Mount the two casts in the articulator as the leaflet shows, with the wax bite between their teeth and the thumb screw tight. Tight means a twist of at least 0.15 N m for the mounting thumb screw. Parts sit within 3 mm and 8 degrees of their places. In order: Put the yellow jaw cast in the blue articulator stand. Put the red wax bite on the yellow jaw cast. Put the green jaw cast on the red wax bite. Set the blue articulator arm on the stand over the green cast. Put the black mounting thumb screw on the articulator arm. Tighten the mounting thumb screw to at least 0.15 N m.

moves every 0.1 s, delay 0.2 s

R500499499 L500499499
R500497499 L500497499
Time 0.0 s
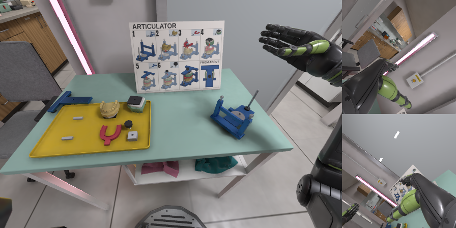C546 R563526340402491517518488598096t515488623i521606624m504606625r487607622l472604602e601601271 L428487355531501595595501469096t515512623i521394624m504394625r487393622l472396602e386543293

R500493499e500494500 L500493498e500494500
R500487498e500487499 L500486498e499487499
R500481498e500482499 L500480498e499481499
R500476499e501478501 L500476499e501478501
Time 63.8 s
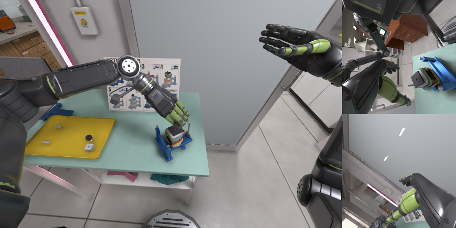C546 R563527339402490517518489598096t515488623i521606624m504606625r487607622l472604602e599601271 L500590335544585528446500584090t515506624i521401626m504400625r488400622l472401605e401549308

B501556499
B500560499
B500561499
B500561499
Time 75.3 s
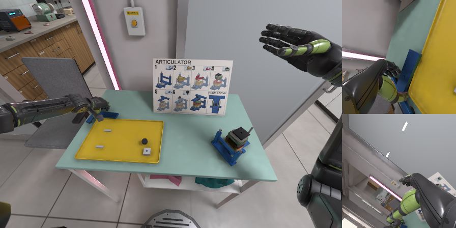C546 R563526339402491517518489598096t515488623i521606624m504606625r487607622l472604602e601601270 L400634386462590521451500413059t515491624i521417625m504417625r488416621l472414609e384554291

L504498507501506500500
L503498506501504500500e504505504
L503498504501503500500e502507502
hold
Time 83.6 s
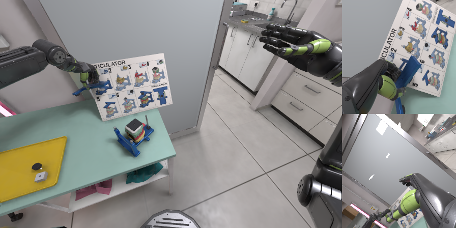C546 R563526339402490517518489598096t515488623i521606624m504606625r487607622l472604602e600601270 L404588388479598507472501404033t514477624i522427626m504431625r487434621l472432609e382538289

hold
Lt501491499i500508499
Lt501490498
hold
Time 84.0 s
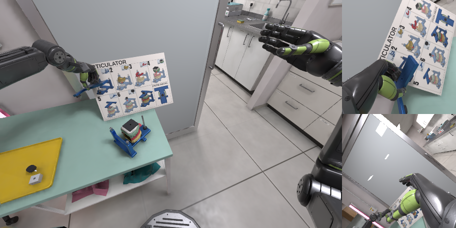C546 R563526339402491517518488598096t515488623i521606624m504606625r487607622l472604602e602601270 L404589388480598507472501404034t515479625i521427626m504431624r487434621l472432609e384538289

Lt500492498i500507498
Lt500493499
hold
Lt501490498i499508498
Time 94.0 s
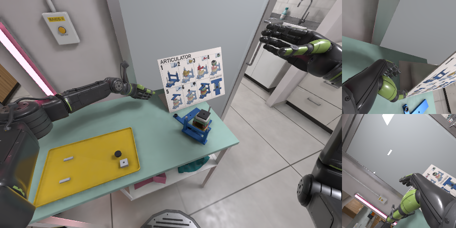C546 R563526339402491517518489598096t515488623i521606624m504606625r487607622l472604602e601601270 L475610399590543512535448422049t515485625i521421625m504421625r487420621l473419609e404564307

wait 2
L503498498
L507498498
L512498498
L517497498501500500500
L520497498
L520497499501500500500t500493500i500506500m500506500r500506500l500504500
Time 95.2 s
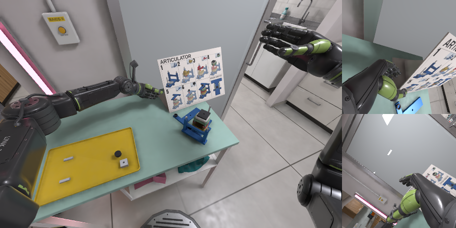C546 R563526339402491517518489598096t515488623i521606624m504606625r487607622l472604602e601601270 L486609399590543512535449422039t515480625i521426625m504426625r487426621l473423610e409563310

L513499505t500490498i500504499m500503499e517499508
L512499504t500497499i500502500m500501500
L508498503t500493499i500504500m500502500
L505499501t500504501i500498501m500500501
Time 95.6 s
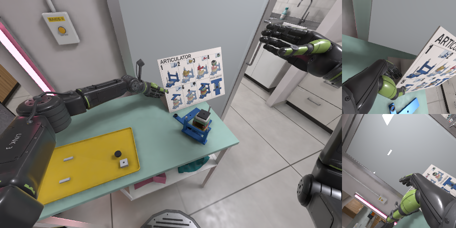C546 R563526339402491517518489598096t515488623i521606624m504606625r487607622l472604602e601601270 L493609402590543512535449421027t515474624i521432625m504431625r487431621l473429610e415563313

L502499500
hold
hold
hold
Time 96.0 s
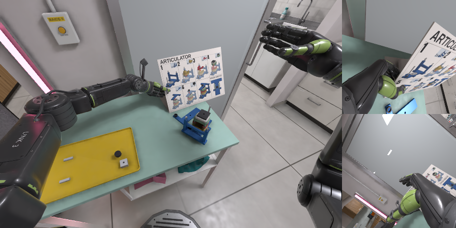C546 R563526339402491517518489598096t515488623i521606624m504606625r487607622l472604602e601601270 L496609403589543512535449421026t515473624i521433626m504432626r487431621l473429610e418563314

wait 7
L500499498t500495500i500506500m500506500r500504500l500504500
L500499497
L501499497i500507499m500506499r500504500l500505500
L501499497t500496500i500506499m500506499r500504500l500505500
Lt500496500i500505500m500506500r500504500l500506500
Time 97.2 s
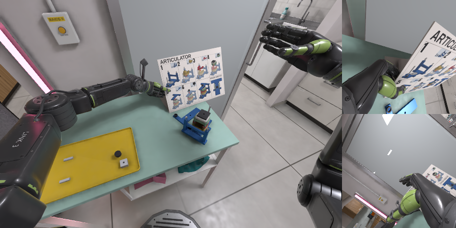C546 R563526339402491517518489598096t515488623i521606624m504606625r487607622l472604602e601601270 L496609403590543513535449421020t515471624i521436626m504436626r487434621l473432610e418563314

Li500500501m500505500r500504500l500506500
Lt499496500i500498500m500505500r500505500l500506500
Lt499496500m500501500r500504500l500506500
Lt500496500r500505500l500506500
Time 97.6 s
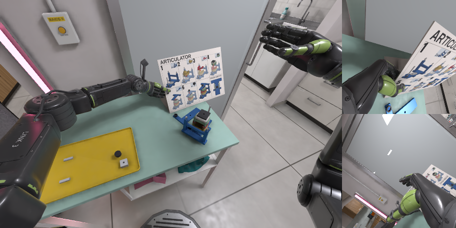C546 R563526339402491517518489598096t515488623i521606624m504606625r487607622l472604602e601601270 L496609402589543513535449421010t516467624i521441626m504442626r487439621l473439610e418563314

Lt500495500r500505500
Lt500495500r500505500
Lt500495500r500505500
Lt500498499i500501500m500502499r500501500l500498500
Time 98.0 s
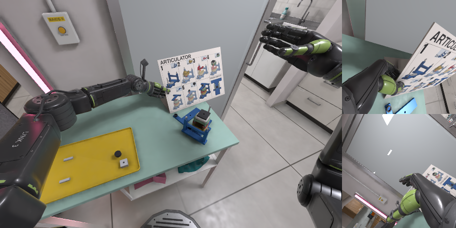C546 R563526339402491517518489598096t515488623i521606624m504606625r487607622l472604602e601601270 L496609402589543513535449421006t515462624i521439625m504444626r487444622l472446610e418563314

Lt501492497i500504499m500503499r501502499
Lt501487494i500506498m500504498
Lt501487495i500506498m500504498r501503499
Li500504499m500505498l500501500
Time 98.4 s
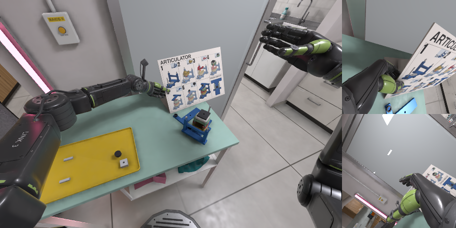C546 R563526339402491517518489598096t515488623i521606624m504606625r487607622l472604602e601601270 L496609402589543513535450421001t515460624i521442625m504445625r487446622l472445610e418563314

L499499499500499500500r500504498
hold
hold
L498499498500500500500r501503499
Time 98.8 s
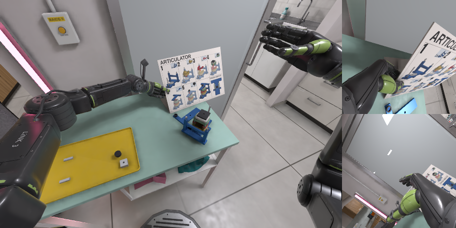C546 R563526339402491517518489598096t515488623i521606624m504606625r487607622l472604602e601601270 L496609403589543513536450421000t515459624i521445624m504445625r487446622l472446610e418563314

L496499497
L493499496
L490498495
L485498494
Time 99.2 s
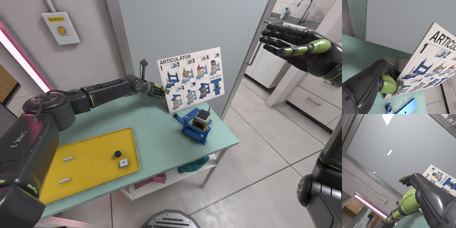C546 R563526339402490517518489598096t515488623i521606624m504606625r487607622l472604602e601601270 L495609402589543513536450421000t515459624i521445624m504445625r488446622l472446610e418563313

L480498494500500500500
L476498493500501500500
L473498493
L470498493
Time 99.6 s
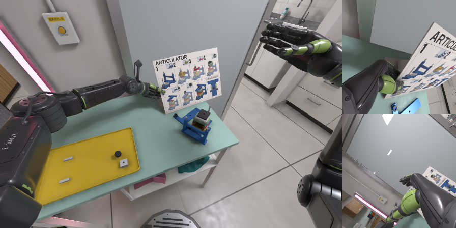C546 R563526339402491517518489598096t515488623i521606624m504606625r487607622l472604602e601601270 L489609400589543513536450421000t515459624i521445624m504445625r488445622l472446610e412563311

L469498493500501500500
L469498493e483500490
L469498493
L469498493500501500500
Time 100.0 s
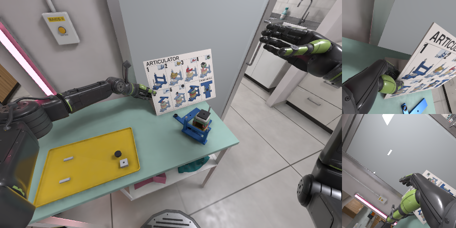C546 R563526339402491517518489598096t515488623i521606624m504606625r487607622l472604602e601601270 L476609398589543512535450420000t515459624i521445624m504445625r488445622l472446610e404564307

L468499492
L469498493
L469498493500501500500
L469498493
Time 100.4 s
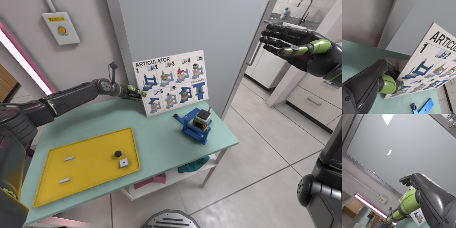C546 R563526339402491517518489598096t515488623i521606624m504606625r487607622l472604602e601601270 L462609396589543511534450420000t515459624i521445624m504445625r488445622l472446610e396564301

L469499493
L469498493499501500500
L469499493
L470498493
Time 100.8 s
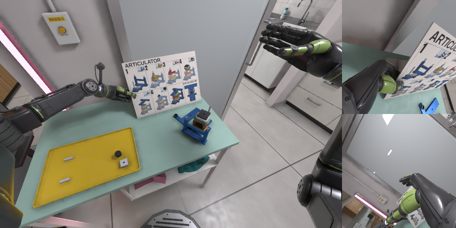C546 R563526339402491517518489598096t515488623i521606624m504606625r487607622l472604602e601601270 L449609393590543510533450420000t515459624i521445624m504445625r488445622l472446610e390566296

L470499493500501500500e493499492
L470498493
L472498494
L476499494
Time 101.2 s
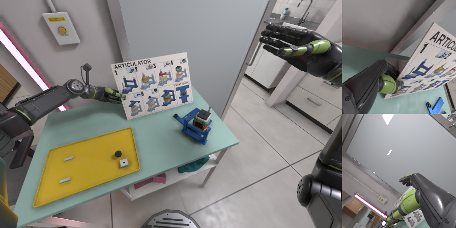C546 R563527339402491517518489598096t515488623i521606624m504606625r487607622l472604602e601602270 L436609391590543508531450419000t515459624i521445624m504445625r488445622l472446610e386567291

L481499495500501500500
L487498496
L492498497
hold
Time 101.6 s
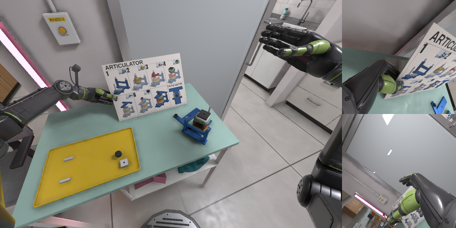C546 R563527339402491517518489598096t515488623i521606624m504606625r487607622l472604602e601602270 L426609389590543507530450419000t515459624i521445624m504445625r488445622l472446610e384567288

hold
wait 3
L502498499
hold
L502498499
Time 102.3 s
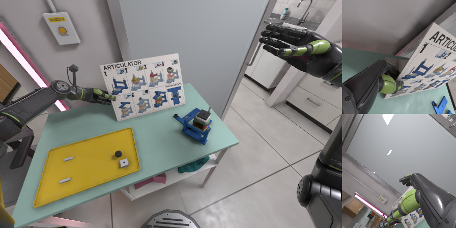C546 R563527339402491517518489598096t515488623i521606624m504606625r487607622l472604602e601602270 L425609389590543507530450419000t515459624i521445624m504445625r488445622l472446610e383567288

Lt502489496i500503498m501506497
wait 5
Lt501494498i500501500m500503499r500502499
Lt500499500i500500501m500501500r500501500
Lt500502500i500498500m500498500r500498500l500498500
Lt500504500i500496500m500496500r500496500l500495500
Lt500513500i500488501m500489500r500488500l499486500
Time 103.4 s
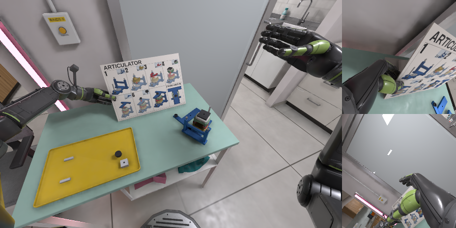C546 R563527339402491517518489598096t515488623i521606624m504606625r487607622l472604602e601602270 L425609389590543507530450419001t515460624i521444624m504445625r488445622l472446610e383567288

Lt500515500i500487501m500487500r500491499l500486500
Lt500511500i500492501r500492499
Lm500496500r500495500l501495499
hold
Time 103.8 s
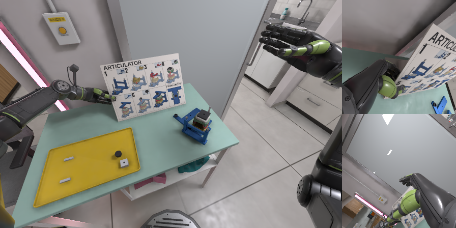C546 R563527339402491517518489598096t515488623i521606624m504606625r487607622l472604602e601602270 L425609389590543507530450419026t515473624i521432625m504433625r488435622l472432610e383567288

hold
L499499498r500499500l500499500
L495499497
L489498495
L483498492
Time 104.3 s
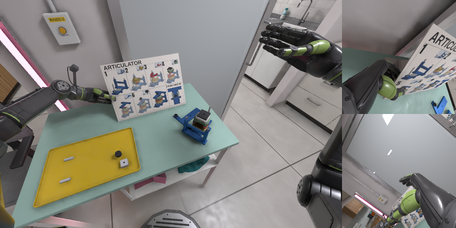C546 R563527339402491517518489598096t515488623i521606624m504606625r487607622l472604602e601602270 L425609389590543507530450419030t515476624i521431625m504431625r488431622l473428609e383567288

L480498489
L480498487499500500500
L487496481
L496495473
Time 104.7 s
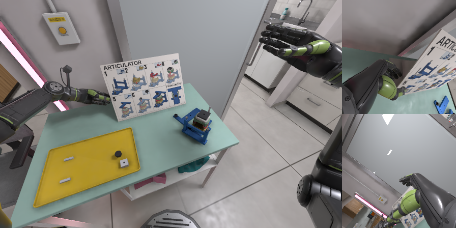C546 R563527339402491517518489598096t515488623i521606624m504606625r487607622l472604602e601602270 L418609386590543507530450419030t515476624i521431625m504431625r487430622l473428609e381567285

L508491468500500502500
L517487467498500506500
L525482470495500511500
L532477475493499517500
